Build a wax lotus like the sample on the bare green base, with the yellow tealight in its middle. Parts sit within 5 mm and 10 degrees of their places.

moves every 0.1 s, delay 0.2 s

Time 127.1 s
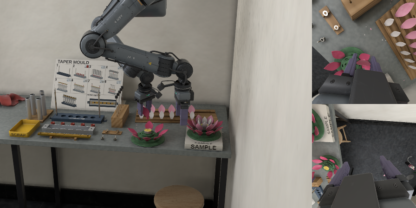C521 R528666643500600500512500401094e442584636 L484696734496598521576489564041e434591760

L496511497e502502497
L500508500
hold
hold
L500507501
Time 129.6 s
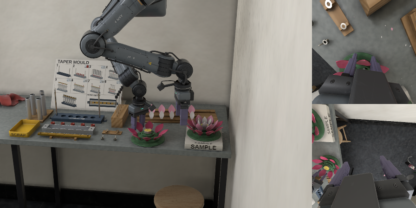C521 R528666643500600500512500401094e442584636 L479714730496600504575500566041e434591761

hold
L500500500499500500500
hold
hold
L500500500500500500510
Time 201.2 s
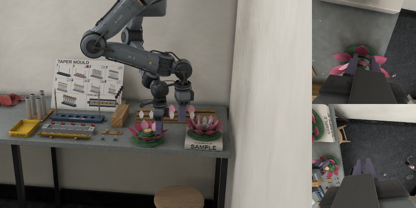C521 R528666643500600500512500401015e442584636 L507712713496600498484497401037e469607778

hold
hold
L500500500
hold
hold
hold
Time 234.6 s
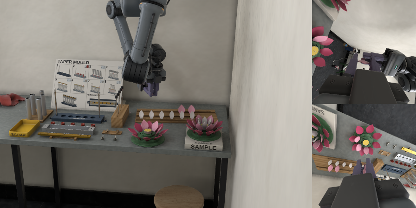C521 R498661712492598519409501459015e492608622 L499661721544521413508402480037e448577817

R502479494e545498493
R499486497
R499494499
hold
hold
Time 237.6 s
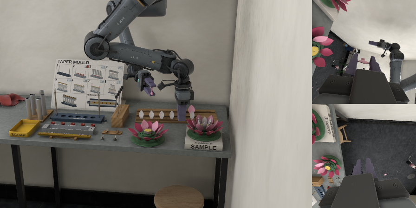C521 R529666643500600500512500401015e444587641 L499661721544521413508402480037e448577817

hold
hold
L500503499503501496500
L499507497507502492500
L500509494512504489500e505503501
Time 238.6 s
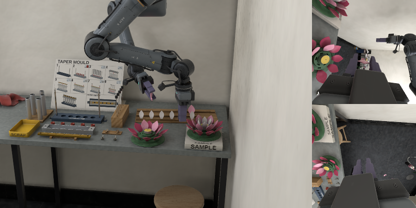C521 R529666643500600500512500401015e445587640 L499667717542538418484414452037e449579816

L498517488530511496500
L498517488531512498500
L498517489531513498500
L498516489529514499500
L498516490527515500500
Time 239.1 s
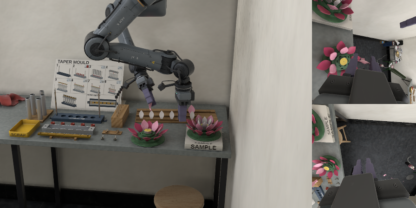C521 R529666643500600500512500401015e445587640 L498677711533575442464453419037e446585807

L498516491526516501500e506523465
L497515492523517501500
L498513493519518501500
L498512494515519500500
L500512495511519499500
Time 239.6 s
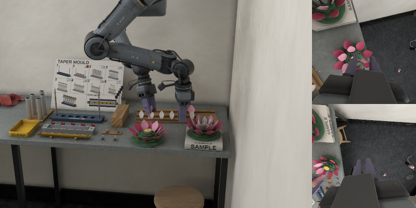C521 R529666643500600500512500401015e445587641 L496685705519595477436494423037e450596790

L500511497507518498500
L500509499505518497500
L499508500504519497500
L500508500504518497500
L500507500503516498500
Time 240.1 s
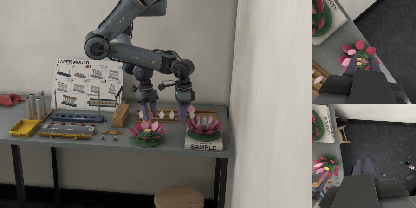C521 R529666643500600500512500401015e445587641 L496690704516597484415505447037e458601787

L500505500502512498500
L500503501501506499500
hold
L500500500500500500500
hold
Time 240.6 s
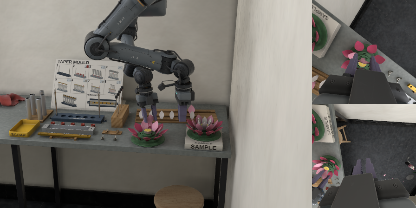C521 R529666643500600500512500401015e445587641 L496693704516598485406510467037e462602787

L500501500
L501508499
L501516498501500499500
L501522498
L500523498501500499500
L500520499
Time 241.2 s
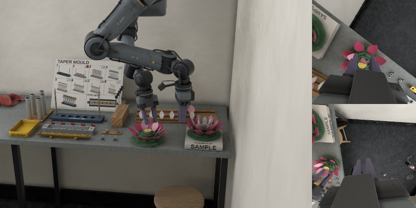C521 R529666643500600500512500401015e445587641 L497698703517598486406511467037e463604784

L500516500
L500511500
L500507500
L500504500
L500503500
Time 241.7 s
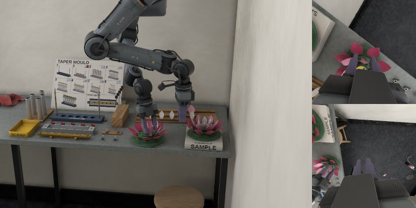C521 R529666643500600500512500401015e445587641 L497707703517598487406512467037e463605780

hold
hold
hold
L500500501
L499501502
L499501502
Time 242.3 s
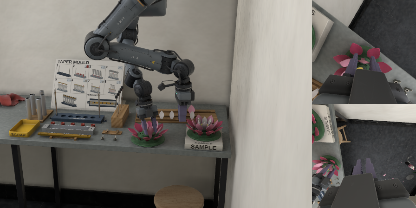C521 R529666643500600500512500401015e445587641 L497708703517598487406512467037e464605780

L499500502
L499500500
L498501499
hold
L497501499
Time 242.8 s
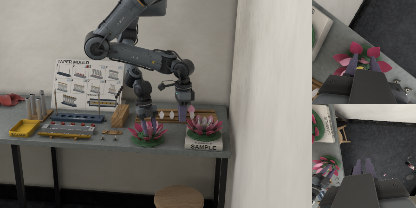C521 R529666643500600500512500401015e445587641 L496709704517598487406512467037e463605780

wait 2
R499500500
hold
L499501499
L501500499
L502500499
hold
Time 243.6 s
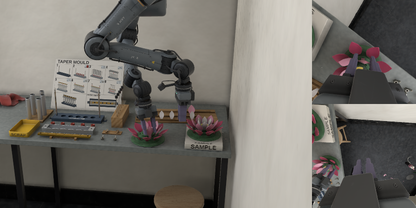C521 R529666643500600500512500401015e444587641 L496709703518598487406513467037e463605780

L502500500
L501500501
hold
L499500501
L499501501
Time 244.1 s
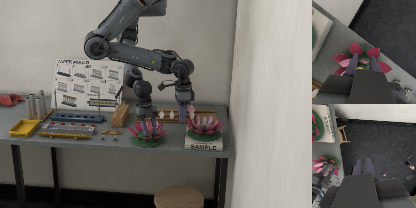C521 R529666643500600500512500401015e444587641 L497709703517598487406512467037e463605780

L499501501
L498501500
hold
L497502499
hold
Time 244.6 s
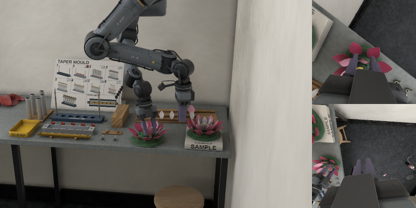C521 R529666643500600500512500401015e444587641 L496709703518598487406512467037e463605780

hold
hold
L501501499502500505500
L502503498504500509500
L503504497505500511500
L503504498505500510500
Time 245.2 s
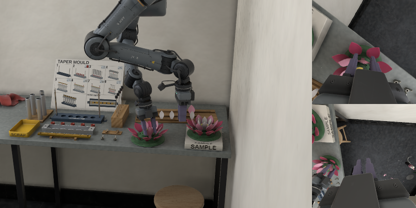C521 R529666643500600500512500401015e444587641 L496710703513599489406509468037e464606778

L502503499505501506500
L501503499504501503500
L501502500502500501500
hold
L500500500
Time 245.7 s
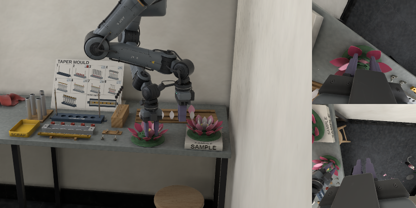C521 R529666643500600500512500401015e444587641 L497712702501600497405500469037e467607772

hold
L500500500500500500510
L500500500500500500506
hold
hold
L500498500
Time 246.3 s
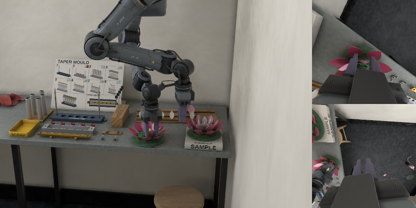C521 R529666643500600500512500401015e444587641 L497712702501600497405500468045e467607772

L500491500
L500482501
L502474506500499500500
L504471513500496500500
L511479528501485500500
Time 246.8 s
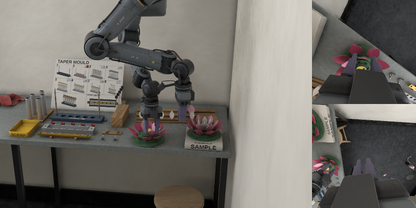C521 R529666643500600500512500401015e444587641 L498704703501600497405500468043e466606777

L517490542501474499500
L520497550501464499500
L519499551501457499500
L519500550500455498500
L520501550500455498500
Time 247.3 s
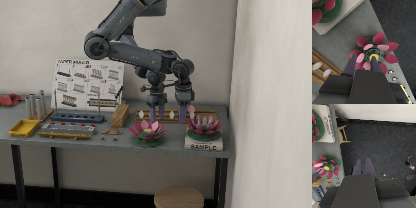C521 R529666643500600500512500401015e444587641 L506698725503600499435501424043e453600784

L520501552500455498500
L521500550500456499500
L522500550499457500500
L524500549498457500500
L524501549498457501500
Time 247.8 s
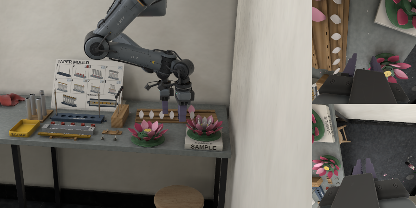C521 R529666643500600500512500401015e444587641 L519698755504600501523500403043e440595770

L525501548499458501500
L526500548499458502500
L525500546498458502500
L524501541498458502500e542516485
L521503536499460502500e538514498
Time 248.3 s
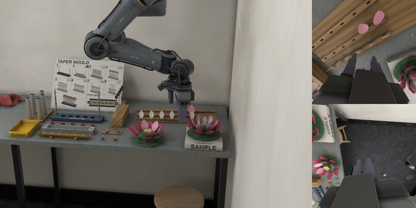C521 R529666643500600500512500401015e444587641 L532698780501600499587498450043e456602746

L516506531500465501500e530511505
L512509523500473500500e524507506
L506512514500485500500e516505505
L502512505500495500500e509503503
L500507501e503501502
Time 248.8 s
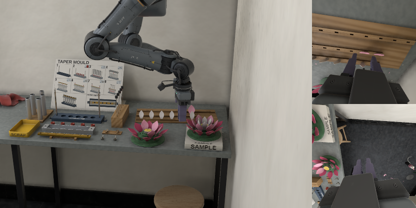C521 R529666643500600500512500401015e444587641 L539702792500600498600500497043e471607747

L500502500501500500500e500500501
hold
hold
L499509499
L499518498
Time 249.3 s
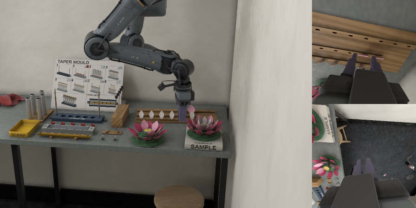C521 R529666643500600500512500401015e444587641 L539705792500600498600500498043e472608747

L500521497
L501519498
L500514499
L500510500
L500505500
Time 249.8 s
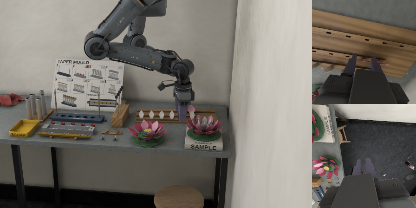C521 R529666643500600500512500401015e444587641 L538714791500600498600500498043e476609750

hold
hold
hold
L500500500500500500490
hold
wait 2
